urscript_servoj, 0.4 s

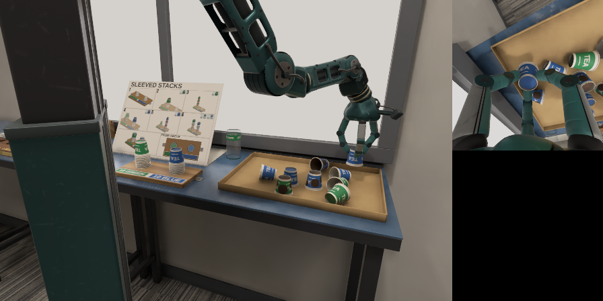R joints -14 30 68 -15 -60 -156, 602 107 91, 1 0 -100, -99 11 -1, 31, tips 0 -24 152, 21 12 152, -21 12 152. Torso joints 745. Base. Camera -27 -532 356, 31 90 -31, 94 -33 -1
servoj([-0.2504, 0.5181, 1.1891, -0.2694, -1.0508, -2.7230])
rq_move(201)
set_thumb([0.000, -0.024, 0.152])
set_index([0.021, 0.012, 0.152])
set_middle([-0.021, 0.012, 0.152])
set_torso([0.745])
set_base([0.000, 0.000, 0.0000])

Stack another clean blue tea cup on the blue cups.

servoj([-0.3817, 0.2856, 1.6412, -0.2648, -1.2759, -2.7513])
rq_move(227)
set_thumb([0.000, -0.019, 0.151])
set_index([0.015, 0.009, 0.150])
set_middle([-0.015, 0.008, 0.150])
set_base([0.000, 0.000, 0.0001])
